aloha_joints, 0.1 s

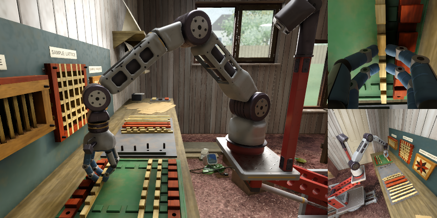R joints -26 42 87 0 51 26, 859 273 907, 0 0 -100, 100 -1 0, 8, tips 18 -12 147, 18 12 147, -18 12 146, -18 -12 146. Torso joints 395. Camera 657 808 1245, 1 -97 -23, -100 -1 0
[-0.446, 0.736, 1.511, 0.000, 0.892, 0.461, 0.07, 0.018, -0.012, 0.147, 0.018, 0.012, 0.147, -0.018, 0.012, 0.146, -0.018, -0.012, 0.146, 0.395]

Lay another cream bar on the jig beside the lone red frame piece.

[-0.443, 0.733, 1.521, 0.011, 0.882, 0.459, 0.00, 0.018, -0.004, 0.143, 0.018, -0.002, 0.141, -0.018, 0.000, 0.141, -0.018, 0.000, 0.142, 0.395]
